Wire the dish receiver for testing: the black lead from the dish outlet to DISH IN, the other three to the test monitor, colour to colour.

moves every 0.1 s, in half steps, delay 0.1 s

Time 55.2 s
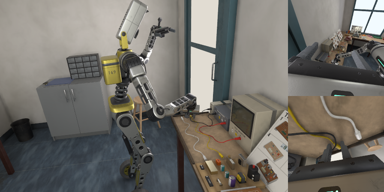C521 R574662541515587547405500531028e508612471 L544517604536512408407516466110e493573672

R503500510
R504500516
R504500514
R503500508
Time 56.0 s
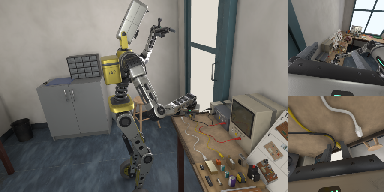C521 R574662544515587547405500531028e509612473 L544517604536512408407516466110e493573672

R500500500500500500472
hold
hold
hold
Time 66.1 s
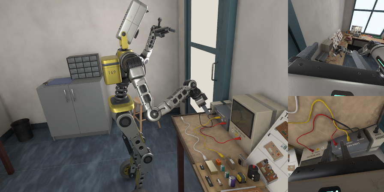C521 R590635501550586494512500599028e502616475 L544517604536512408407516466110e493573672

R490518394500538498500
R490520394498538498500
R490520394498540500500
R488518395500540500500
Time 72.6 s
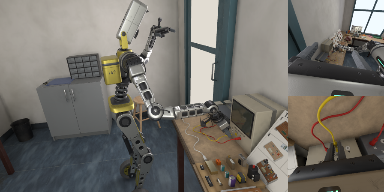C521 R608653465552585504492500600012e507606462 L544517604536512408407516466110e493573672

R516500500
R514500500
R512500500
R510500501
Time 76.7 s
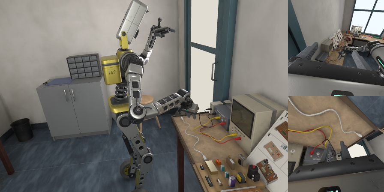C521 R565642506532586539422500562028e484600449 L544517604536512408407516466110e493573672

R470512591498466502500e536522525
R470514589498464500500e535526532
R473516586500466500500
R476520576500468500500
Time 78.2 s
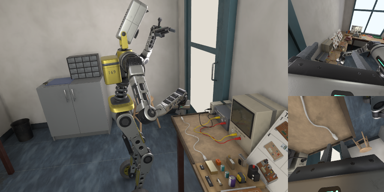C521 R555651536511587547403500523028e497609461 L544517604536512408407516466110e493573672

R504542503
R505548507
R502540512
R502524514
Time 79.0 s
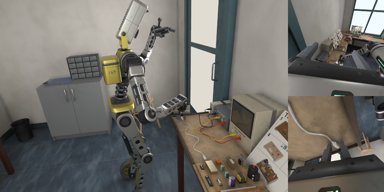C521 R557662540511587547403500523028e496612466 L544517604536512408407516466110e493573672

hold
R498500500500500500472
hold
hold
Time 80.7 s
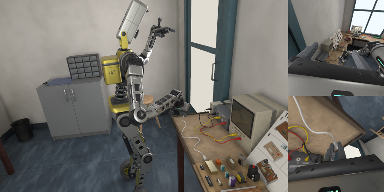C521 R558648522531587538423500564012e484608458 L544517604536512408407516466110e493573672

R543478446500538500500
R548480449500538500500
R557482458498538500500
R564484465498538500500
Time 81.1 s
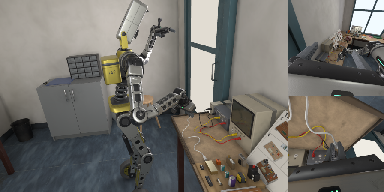C521 R568644511540587528444500583012e485608458 L544517604536512408407516466110e493573672

R566486469500538500500
R569490473500538500500
R576498484500538500500
R584512497500536500500
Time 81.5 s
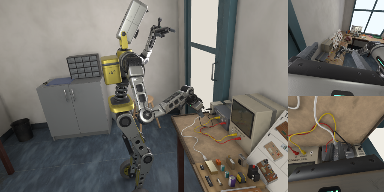C521 R583641504546587515470500595012e494612464 L544517604536513408407516466110e493573672

R583532505500530498500
R576544510500524498500
R556546511500514500500
R537538507498506500500
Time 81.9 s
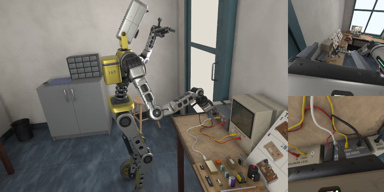C521 R600648506548587505491499600012e507614475 L544517604536513408407516466110e493573672

R520524501
R510510501500500498500
R504504501
hold
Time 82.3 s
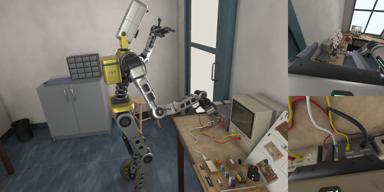C521 R604652506549587504492500600012e510615479 L544517604536513408407516466110e493573672

R500500500
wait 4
R506498499
R514498500
R516498502
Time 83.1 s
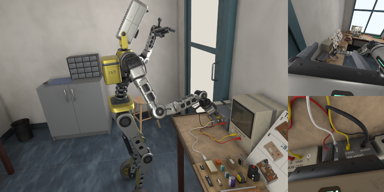C521 R605652506549587504492500600012e511615479 L544517604536512408407516466110e493573672

R514500502
R512500500
R512500500
R510500501
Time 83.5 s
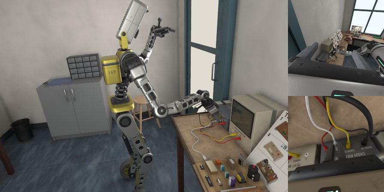C521 R608652506549587504492500600012e513614481 L544517604536512408407516466110e493573672

R510500501
R514498500
R518498502
R522496501
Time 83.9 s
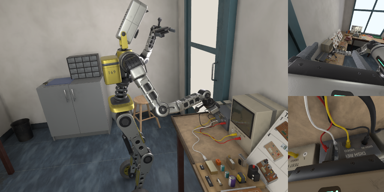C521 R610652506548588504492500600012e515613482 L544517604536512408407516466110e493573672

R526496500501500496500
R526496500
hold
R514496500
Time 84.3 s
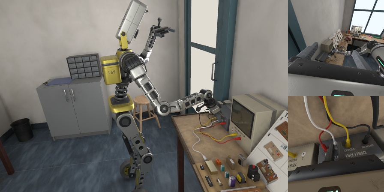C521 R611653507546589504492500600012e518612483 L543517604536512408407516466110e493573672

R506496499
R502498498
R498498498
hold
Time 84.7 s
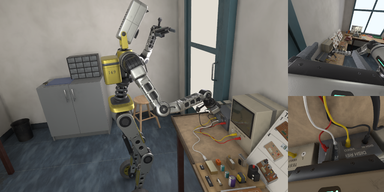C521 R611653507548587504492500600012e517613482 L544517604536512408407516466110e493573672

hold
hold
R498498498500500500516
hold
hold
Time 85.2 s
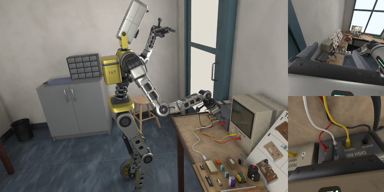C521 R611652507549587505492499600027e516613482 L544517604536512408407516466110e493573672

hold
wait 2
R490484497500504500500
R477468491500510500500
R461466469500522500500
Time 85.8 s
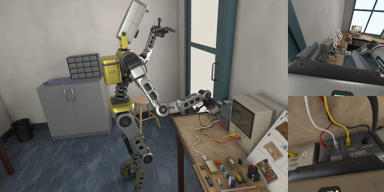C521 R610651506549587504493499600028e515613481 L544517604536512408407516466110e493573672

R450474444500532500500
R446484429500536500500
R449492422498536500500
R449496420498536500500
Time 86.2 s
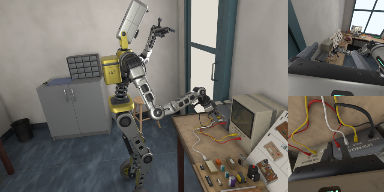C521 R600645496549587494513499599028e507615477 L544517604536512408407516466110e493573672

R449498420500538498500
R449498420500538498500
R449498420500538500500
R449500420500536500500
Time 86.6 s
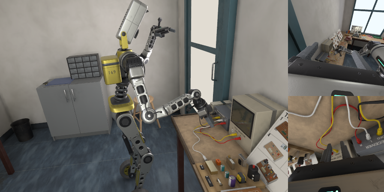C521 R589644479546587480540499592028e496616472 L544517604536512408407516466110e493573672

R447502422498536500500
R449504420498538500500
R449504420500538500500
R449506420500538500500
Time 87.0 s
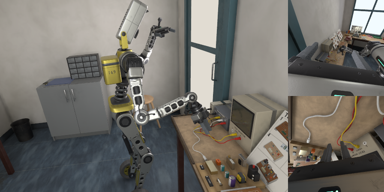C521 R578644462539586468563500577028e487616470 L544517604536512408407516466110e493573672

R449506422498536500500
R452508426498536500500
R456510431498534500500
R471520449500526500500
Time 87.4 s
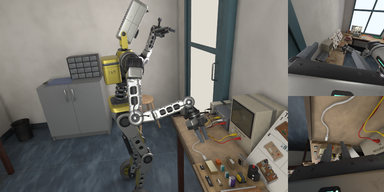C521 R567646445529586459582499557028e481617470 L544517604536512408407516466110e493573672

R488526469500518500500
R498520484500510500500
R501512494498504500500
R500506498498502500500
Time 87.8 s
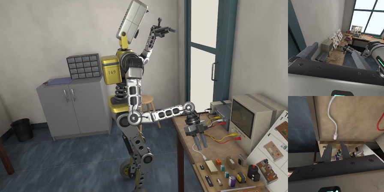C521 R563650437523586455589499545028e480617472 L544517604536512408407516466110e493573672

hold
hold
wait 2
R502510500
R504524497
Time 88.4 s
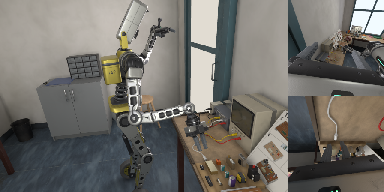C521 R563651437523586454590500544028e481617472 L544517604536512408407516466110e493573672

R505540495
R507548495
R505540491
R504526487
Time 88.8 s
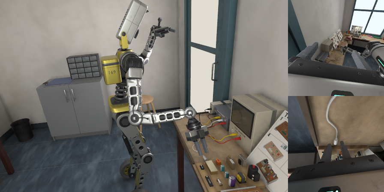C521 R564659436522586454590500544028e481618473 L544517604536512408407516466110e493573672

R503514490
R501506494
hold
hold
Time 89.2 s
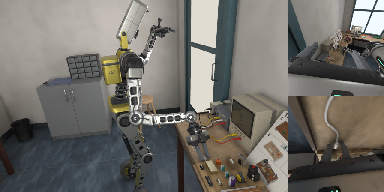C521 R565662434522586454590500544028e482618473 L544517604536512408407516466110e493573672

hold
R500500500500500500472
hold
hold
hold
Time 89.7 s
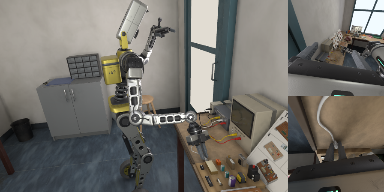C521 R565662434523586454590500544012e482618473 L544517604536512408407516466110e493573672

hold
hold
R494496513502496500500
R487488526502490500500
R484474532500480500500
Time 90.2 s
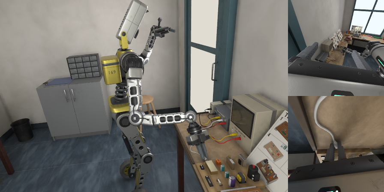C521 R564662435523586455589500545011e481618473 L544517604536512408407516466110e493573672

R484462534498472500500
R488456532500466500500
R498454529500462502500
R525466535500462502500e498482468
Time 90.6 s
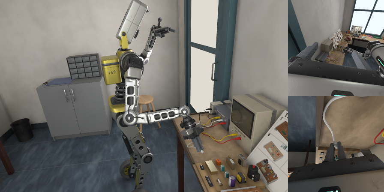C521 R561655442532586459579500561011e473616471 L544517604536512408407516466110e493573672

R551482546500462500500e525488472
R566492552500462500500
R569492551502462500500
R569494551502462500500
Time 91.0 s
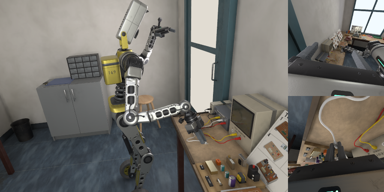C521 R570650451541586470559501581011e476614466 L544517604536512408407516466110e493573672

R570496553500462500500
R568500553500462498500
R567504551500462498500
R567506551500462500500
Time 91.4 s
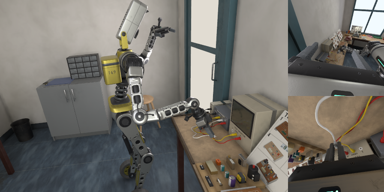C521 R585649462548586483534500594011e488612464 L544517604536512408407516466110e493573672

R567506551502462500500
R560508540502464500500
R550512530500466500500
R541512517500474500500
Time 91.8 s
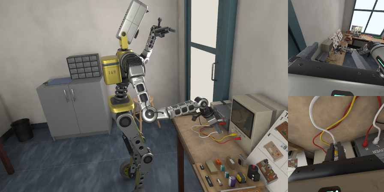C521 R599651472551586497507500600011e500610464 L544517604536512408407516466110e493573672

R531508506500484500500
R520504501500492500500
R510502501
R504500501
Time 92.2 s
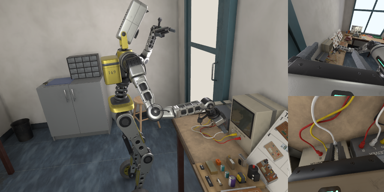C521 R606653475550586504492500600011e507608465 L544517604536512408407516466110e493573672

hold
R500500500
hold
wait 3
R508500501502498498500
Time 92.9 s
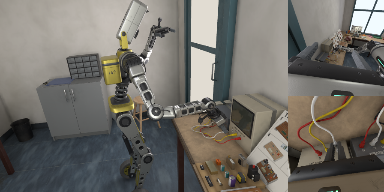C521 R607653475550586504492500600011e507608465 L544517604536512408407516466110e493573672

R514500500501498496500
R518498502
R516500502
R514500502
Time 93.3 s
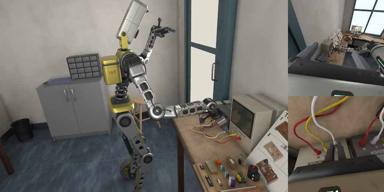C521 R610653475552585505492500600011e509608466 L544517604536512408407516466110e493573672

R510500501
R510500501
R510498501
R514498500
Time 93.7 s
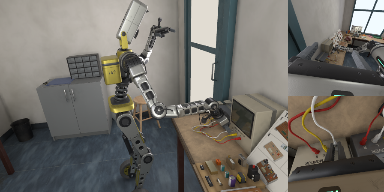C521 R612653475552585505492500600011e511607467 L544517604536512408407516466110e493573672

R518498502
R522496501
R524496501
R522496501
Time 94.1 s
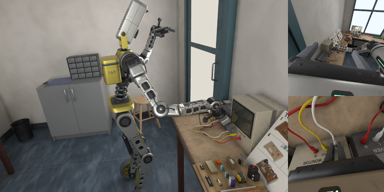C521 R614653475550586505492500600011e514607468 L544517604536512408407516466110e493573672

hold
R512498500
R506498499
R500498498
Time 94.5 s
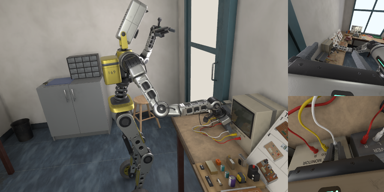C521 R614653475550586504492500600011e515607468 L544517604536512408407516466110e493573672

R498498498
hold
R498498500
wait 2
R496498501500500500517
